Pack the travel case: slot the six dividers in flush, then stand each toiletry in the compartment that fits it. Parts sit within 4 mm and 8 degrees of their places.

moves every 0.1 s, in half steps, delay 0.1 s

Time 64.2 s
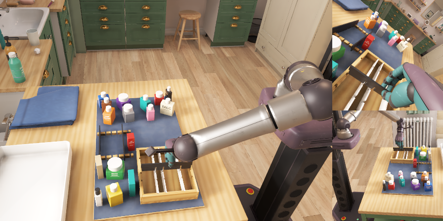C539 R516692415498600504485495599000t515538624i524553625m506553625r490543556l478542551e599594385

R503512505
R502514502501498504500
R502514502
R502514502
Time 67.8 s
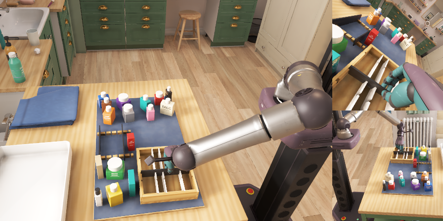C539 R516702416500600506483494598000t515538624i524553625m506553625r490543556l478542551e596601384

R502512502
R502510502
R502506502500500500500
Rt500507498i499497499m500496498
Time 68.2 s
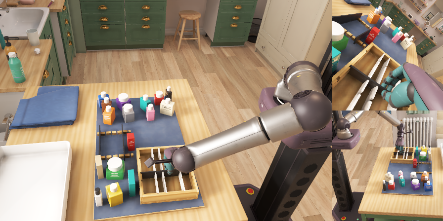C539 R516704416500600506483494598000t515538624i524553625m506553625r490543556l478542551e596602384

Rt500502499i500499499m500498499
R502498502t500499500i500501500m500501500
Rt500497500i500503500m500503500
Rt500497500i500503500m500503500
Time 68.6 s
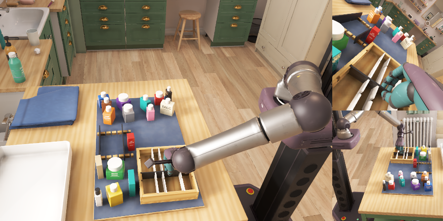C539 R516704416500600506483494598003t515536624i524555625m506554625r490543556l478542551e596602384

Rt500498500
Rt500499500i500503500m500504500r500499502l500499502
Rr500499504l501498503
Rr500497505l501498506
